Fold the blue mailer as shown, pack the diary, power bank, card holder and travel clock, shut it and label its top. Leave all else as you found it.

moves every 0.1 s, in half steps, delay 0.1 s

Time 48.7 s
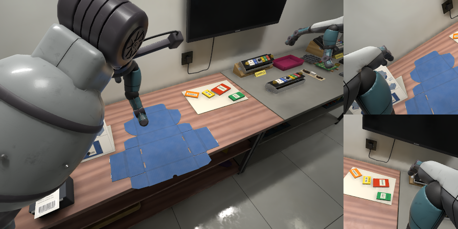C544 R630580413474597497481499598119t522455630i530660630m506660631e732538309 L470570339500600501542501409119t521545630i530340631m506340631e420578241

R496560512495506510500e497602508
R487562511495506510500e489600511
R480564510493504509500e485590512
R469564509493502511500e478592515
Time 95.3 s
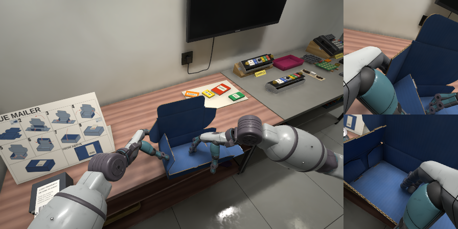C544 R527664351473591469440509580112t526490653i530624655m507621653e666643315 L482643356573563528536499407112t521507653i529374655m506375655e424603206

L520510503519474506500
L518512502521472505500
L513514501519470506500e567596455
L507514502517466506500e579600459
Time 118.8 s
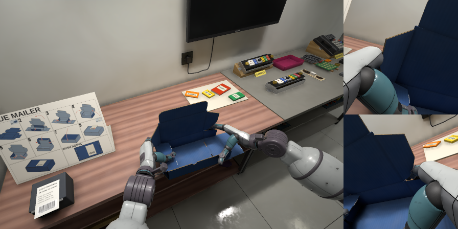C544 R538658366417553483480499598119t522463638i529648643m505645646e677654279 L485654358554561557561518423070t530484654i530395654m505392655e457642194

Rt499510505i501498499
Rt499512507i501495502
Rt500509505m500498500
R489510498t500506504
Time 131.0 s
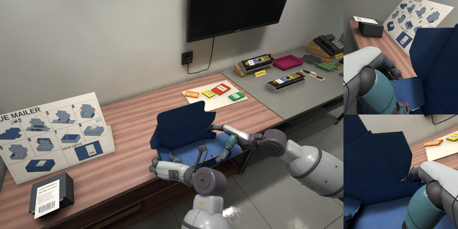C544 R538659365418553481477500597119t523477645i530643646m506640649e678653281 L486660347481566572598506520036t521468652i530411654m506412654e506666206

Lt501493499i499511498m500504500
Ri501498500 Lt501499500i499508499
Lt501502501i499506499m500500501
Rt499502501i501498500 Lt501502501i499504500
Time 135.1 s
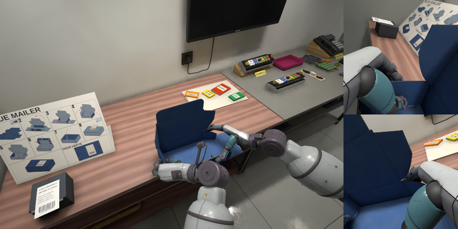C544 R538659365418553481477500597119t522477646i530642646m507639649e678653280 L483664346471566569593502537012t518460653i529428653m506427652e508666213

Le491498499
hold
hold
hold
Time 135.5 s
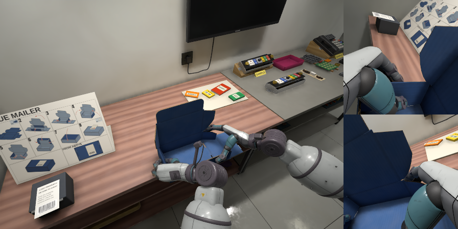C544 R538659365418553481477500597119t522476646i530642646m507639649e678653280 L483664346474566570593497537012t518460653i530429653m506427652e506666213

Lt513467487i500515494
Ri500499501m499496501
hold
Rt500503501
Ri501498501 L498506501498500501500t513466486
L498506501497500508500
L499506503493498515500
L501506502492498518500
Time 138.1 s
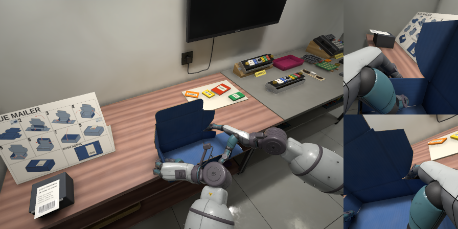C544 R540657364419553477473500596119t521468641i530648641m505648641e683649285 L484664346461565565591519536011t522459653i530426654m506428653e503665215

R539476519t499494494i500505496m500505497e541470517
R543472518t503499499i499502499m501502500e542468514
R555462522t503500502i499500500e553458516
R558458512502494495500t502502503i499496503m500498502e565444525
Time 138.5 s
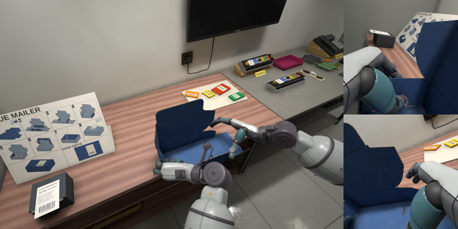C544 R550650369419554477473500596119t521463637i530652638m506652639e693642289 L484664346461565565591519536011t522459653i530426654m506428653e503665215

R547460482506480483500t501506504i500493506m500494505e566428545
R523464459512470474500t501509505i500491507m500491507
R501474457517466470500t500511506i500489508m500489508
R483484461519464471500t500508505i500488508m500489508
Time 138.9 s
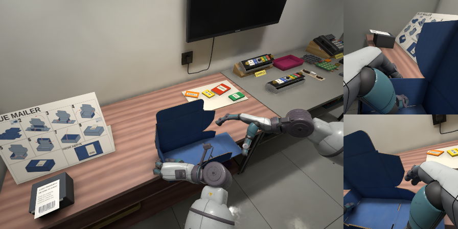C544 R557643362434568469455498589119t522471643i530643645m506644646e703628299 L484664346460565565591519536011t522458653i530426654m506428653e503665215

R466490468521462475500t500505503i500488507m500489507
R458494473523460476500t500503502i500489506m500489506
R454496475525462476500t500504503i500489505m500488504
R453496477524462478500t500506504i500489503m500488502
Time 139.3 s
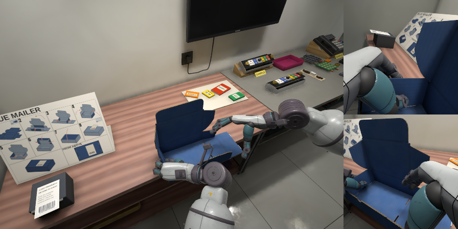C544 R550642355457584467432494573119t521478647i530630653m506630654e697624314 L484664346460565565591519536011t522458653i530426654m506428653e503665215

R448498486527462486500t500508505i500490502m500490501
R445502497529460493500t500509504i500491500m500490500
R445504502530460499500t500511503i500492499m500490500
R446504503529460502500t500512502i500491499m500489500
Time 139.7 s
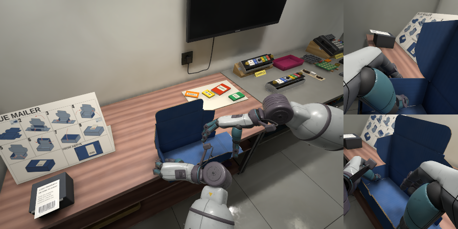C544 R539643353472593476413486547109t521487652i530616655m506617654e685625324 L484664346460565565591519536011t522458653i530426654m506428653e503665215

R445504502530460499500t500512501i500496500m500495500
R443504502530462501500t500511500i500496500m500495500
R443506502529462504500t500508499i500496500
R442510505531462508500t500504500
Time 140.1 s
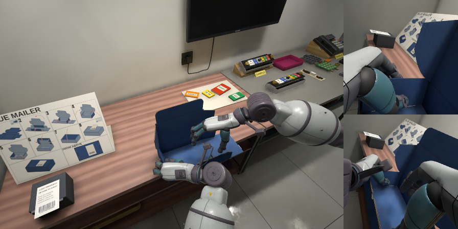C544 R528644354476596490404477516088t521502653i529610654m506610655e673625332 L484664346460565565591519536011t522458653i530426654m506428653e503665215

R438512511531466514500t500505500
R434516512529468521500t500501500i500499500
R433516515529468525500t500509500i500494500m500497499 Lt511467487m500508496
R433518510526472522500t500501500i501500500m500499500
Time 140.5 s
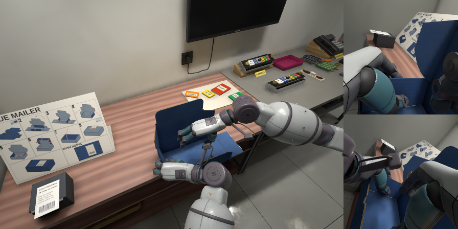C544 R513647357463593504408464485081t521506653i529607654m506608654e664627334 L484664346460565565591519536011t522458653i530426654m506428653e503665215

R433518498516482515500t500502500i500502500
R432522485507492508500
R436528479m500501500
R450530481502500499500
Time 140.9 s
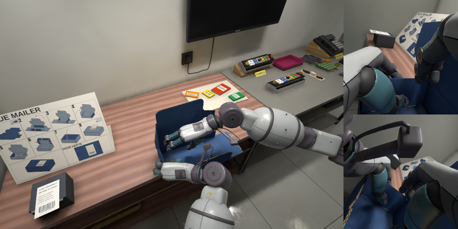C544 R500650355456590507412459474080t521508653i530608654m506608654e656631334 L484664346460565565591519536010t521458653i530426654m506429653e503665215

R475518490
hold
hold
hold
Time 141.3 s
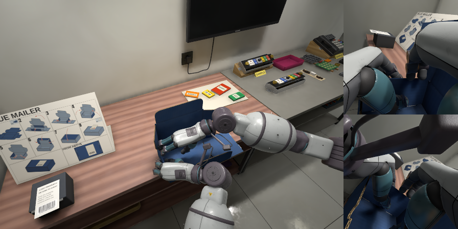C544 R496653354456590508412460474080t521508653i529609654m506608654e650633333 L484664346461565565591519536010t521458653i530426654m505429653e503665215

hold
R498504501
R498506501
R498508501
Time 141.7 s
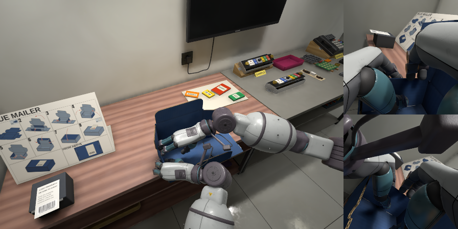C544 R496654353456590508412460474080t521508653i529609654m506608654e650634333 L484664346461565565591519536010t521458653i530426654m506429653e503665215

R498508501
R498508501
R498508501i500499500
R498510501
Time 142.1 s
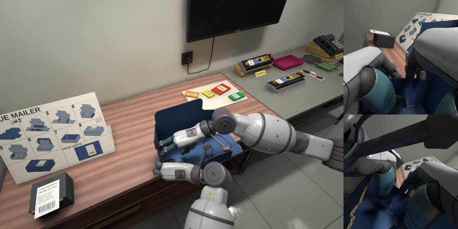C544 R496655353456589508412459474081t521508653i529610654m506608654e650634333 L484664346461565565591519536010t521458653i530426654m505429653e503665215

R498512501
Ri501497501
hold
Ri501496501
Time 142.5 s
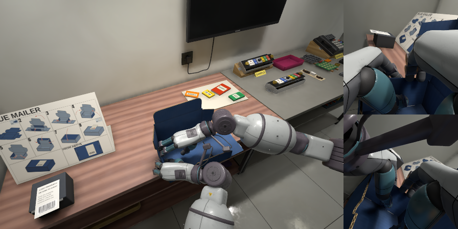C544 R496655353455589508413458474081t521508653i529610655m506608654e650634332 L483664346460565565591519536010t522458653i530426654m505429653e503665215

Ri501495500
hold
Ri501495500
R498508501
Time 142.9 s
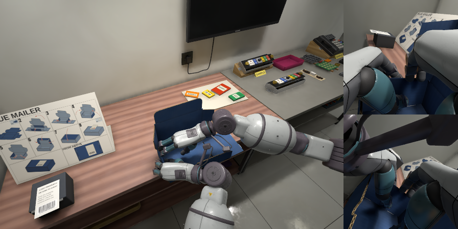C544 R495655353455589508413458474081t521508653i529610654m506608654e650634332 L484664346460565565591519536010t521458653i530426654m505429653e503665215

R497502499i501495501
R493496498i501494501
R490496497
R493500498
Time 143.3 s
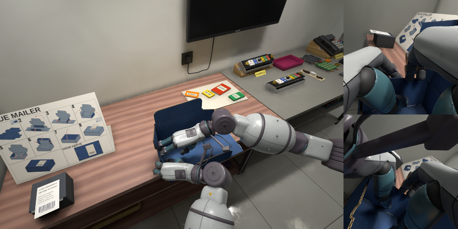C544 R495654353456589508412459475078t521508653i530606655m506608654e649634333 L483664346460565565591519536010t521458653i530426654m505429653e503665215

R497506499i501498500
R501510502i501499500
R501514502i501500500 Lt510469487m501509495
R501516502
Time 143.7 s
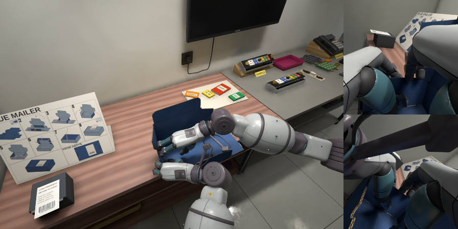C544 R494654353456589508413459475079t521508653i530606655m506608654e649634333 L483664346460565565591519536010t522457653i529425654m505429653e503665215

R503520501i501500500
R503522501
R501522502
R501524502
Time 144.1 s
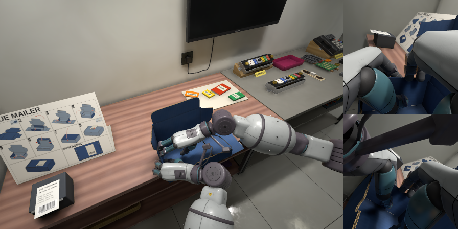C544 R495655353454589508413458475081t521508653i530611654m506608654e650635332 L483664346460565565591519537010t522457652i529425654m506429653e503665215

Ri501494500
hold
Ri501491500
Ri501490501
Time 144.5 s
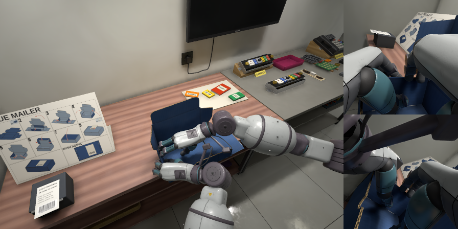C544 R495656353454588507413457475082t521508653i530613654m506608654e650635332 L483664346460565565591519537010t522457652i529425654m506429653e503665215

Ri501489501
Ri501488501
Ri501487501 L500506504499498498500t509472489i500520492m500508495
Ri501487501 L499506503500498496500t509478492i500516494m500506496
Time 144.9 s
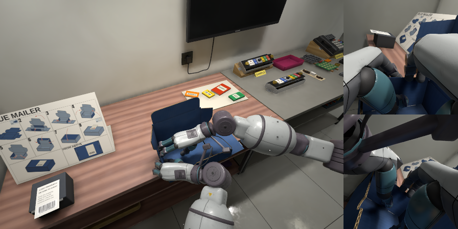C544 R495656353453588507414456475082t521508653i530612654m506608654e650635332 L483664346460565565591519537010t522457652i530425654m506428653e503665215

Ri501487501 L499506503503500490500t509482494i500514495m500505497
R501524502i501487501 L497506503502500489500t508484495i499512496m500504498
R501526502i501486501 L496504501503500490500t507487496i499510497m500503499
R501528504 L499504503502500493500t506487496i499509497
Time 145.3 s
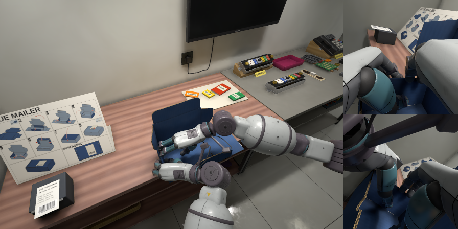C544 R495656353453588507414456475082t521508653i530612654m506608654e651635331 L483664346464566566592513537011t522458653i531425654m506428653e504665214

R501530504i501484501 Lt506488497i499510497m500502499
R503534503i501483501 Lt505489497i499509497
R503534503i501482501 L499506503
R501534504i501480501 Lt505490497
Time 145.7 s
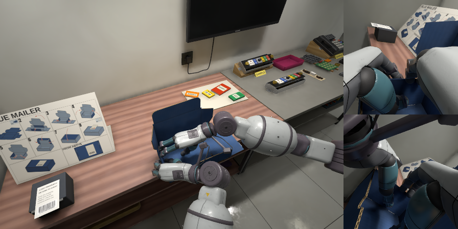C544 R496656353452587507414455475083t521508653i529613654m506608654e651635331 L483664346466566567592510537011t522458653i531425654m506427653e504665214

Ri502479500 Lm500502499
Ri502478500 Li499508498
Ri502477500
Ri501476500
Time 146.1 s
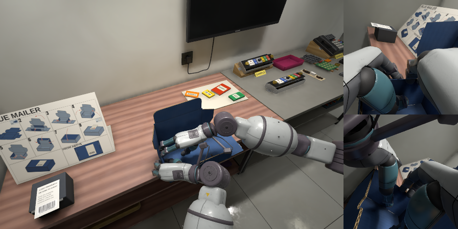C544 R496656354451587507415454475082t521508653i530613654m506608654e652635331 L483664346466566567592510537012t522459653i530426654m506427653e505665214

Ri501476500
R499528503i501475499 Lt505487496i499509497m500503499
R501504502i501474499 Lt506476492i499516494m500507498
R506478504503500484500i502474499 Lt507468487i499521491m501509496
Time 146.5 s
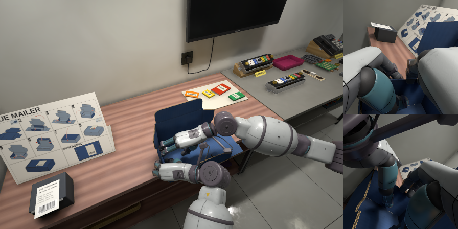C544 R496656353452587507414455475081t521508653i529611654m506608654e652635331 L483664346466566567592510537011t521459653i530427654m506427653e505665214

R528474511503504475500 Lt508468487i499520492
R551484517501508463500 Lt508468487m501508497
R548500514499512458500i499512501
R533516509496512456500i499520501
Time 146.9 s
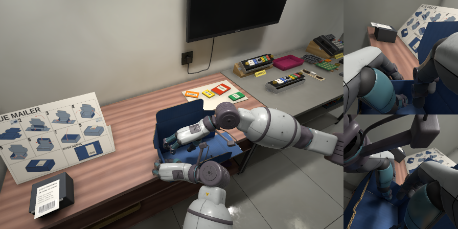C544 R505653356473596509405476480070t521508653i531589654m506608654e652629338 L483664346466566566592510537007t521456652i530428653m506429652e505665214

R523530504496512456500i499519501 Lt509469487i499519492m500508496
R519536504498510460500i499510500
R509550501499506475500
R500560500498502490500
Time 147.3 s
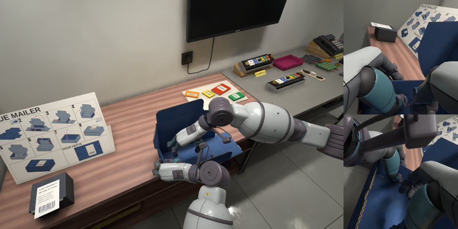C544 R510661357500600508401501487080t522508653i530608655m506608654e645626342 L483664346466566566592510537007t521456653i531429653m506430652e505665214

R497548499
R499530498
R499522498 L498500501502500495500
R502528499 L498498501504500488500
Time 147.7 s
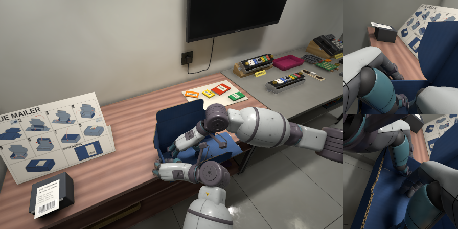C544 R509667356499600507401500487079t522508653i529607655m506608654e645628340 L483664346467566567592509537007t521456653i531429653m506430652e505665214

R502528499 L496494501505500485500
Ri501503500 L498492501507500485500e503502497
L497490499507500485500e501500497
Ri501504500 L497488499507500485500t511468487i498517493e504500499
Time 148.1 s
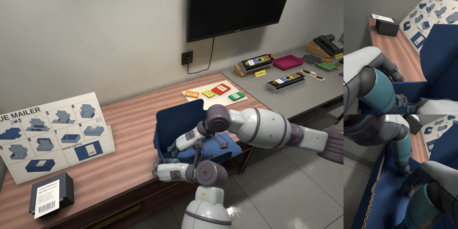C544 R509667356498600507401499487079t521508653i529606654m506608654e646628339 L483664346474567570593497537007t519457653i531430653m506429652e506666213

L498484501507500485500
Ri501505501 L498482501507500485500
hold
Ri501506501 L500484500503500497500t507468486i500517493m501509497
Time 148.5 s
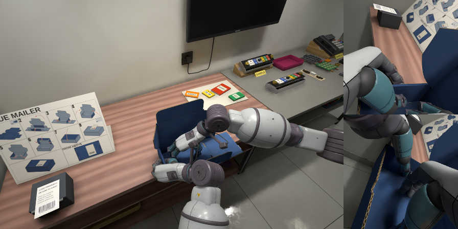C544 R509667356498600507401499487079t522507653i529606654m506608654e646628339 L483663346480567572592487537007t518457653i529431653m506428653e507666212

hold
Ri501507500
R502528499
Rt499500500
Ri501508500
hold
Ri501509500
R502532499 L500484500504500494500e487498501
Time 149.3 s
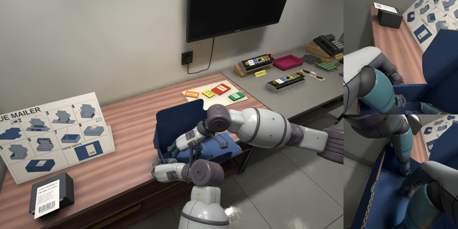C544 R509667356498600507401498487079t522508653i530606655m506608654e646628339 L483663346480567572592487538007t516456652i529431653m506428653e508666212

R502534499 L499482498507500489500e478496500
Ri501510500 L500480500507502489500
L500478500507502489500
Ri501511499 L500476500508502486500e491498499
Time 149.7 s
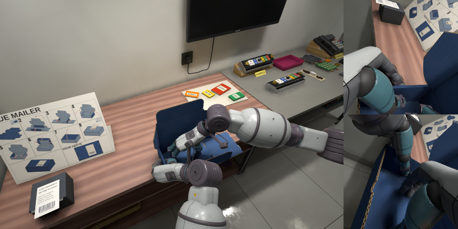C544 R509667356497600506401498487079t522507653i530606655m506608654e646628339 L483663346485566574590479538007t515456652i529431653m506427653e506666212

R502536499 L500476500508502488500e478494500
Ri501512499 L500478500505502492500e483496500
Rt498501500i501512500
hold
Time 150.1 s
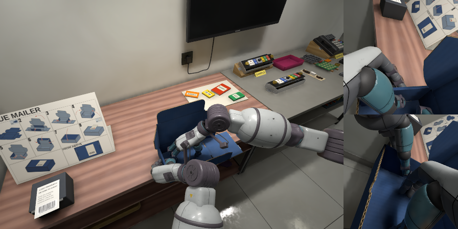C544 R509667356497600506401498487080t522507653i530606654m506608654e646628339 L483663346488565575589473537007t515456652i529432652m506426653e503665212

Ri501513500
hold
Rt497501500i501513500
Ri501514500 L503478501503502501500
R502534499 L503482501500502506500
R502532499 L503484501497502514500
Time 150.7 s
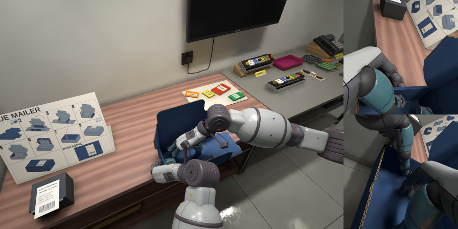C544 R509667356497600506401498487079t522508653i530606655m506608654e647628339 L483663346487566574589475537007t515456652i529432653m506426653e503665212

R499528498i501514499 L504488500496502519500
R499526498t497499499 L504490500494502519500
R497522499i501513498 L504494500494502519500e486496508
R500520500t498499500 L504494500494500519500
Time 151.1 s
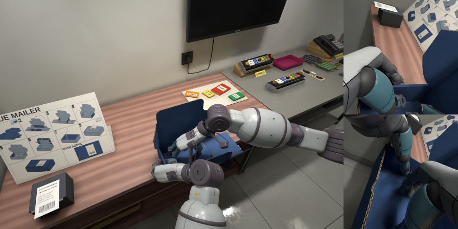C544 R509667356498600506401499487082t520508653i530612655m506608654e646628339 L483663346478567571592489538006t517456652i529431653m506428653e501665213

R500518500t501499500i500508499 L502494499
Rt502499501i500504500
Ri500501500 L500494500500502500500
Rt503499500i499499500
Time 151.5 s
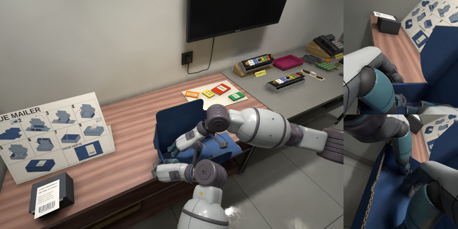C544 R509667356499600507401499487084t519508653i531617654m506608654e646628339 L483663346474567570592496538006t517456652i529431653m506429653e501664214

R500512500t502503500i499497501m500499500 Lt507471488i500515493m500507497
R504488500t502509500i499492501m500497500 L502496499500500504500t506477491i500511495m500504498
R507458502t501514500i499489501m500495500 L502500499497500508500t505481493i500509497m500503499
R503442501502498506500t500497500i500493500m500501500 L502506499495502508500t504484495i500507498m500502500
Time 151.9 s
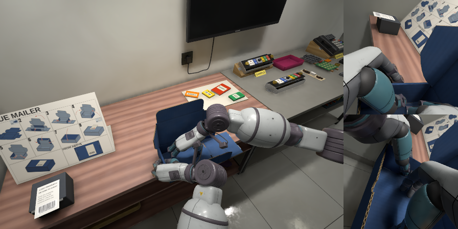C544 R510665357500600507401501487076t521513653i530612655m506607654e646627341 L483663346472566569592498538006t518456652i530430653m506429653e500664214

R496444500503496518500 L502508499497502508500t503486495i500506498m500502500
R491456499502492529500 Lt503488496
R484464497503490535500 L502502499499500503500m500502500
R473476495504488539500 Lt502489497i499506498m500501500
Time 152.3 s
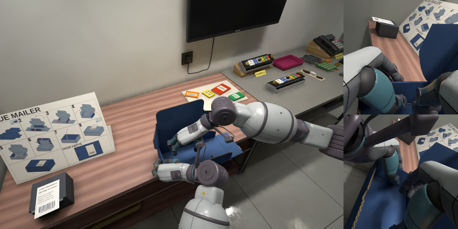C544 R509655356488599508402489484078t521509653i530608655m506608654e649627340 L483664346470567568593503538007t519456652i530429653m506428653e500664214

R460488490502488540500 Lt501490497
R448504486501490532500
R445516485500494523500
R463518488501496513500 Lt501490497
